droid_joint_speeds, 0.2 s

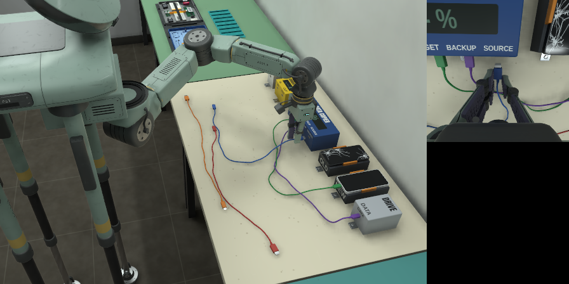R joints -47 104 87 96 -104 -92 -49, 751 -15 56, 0 0 -100, 1 -100 0, 15. Torso joints 578. Base. Camera 225 -994 972, 18 73 -66, 97 -24 0

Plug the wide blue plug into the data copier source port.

[0.04, -0.01, 0.02, -0.07, 0.00, -0.01, 0.00, 1.00, -0.001, 0.000, 0.000, 0.00]
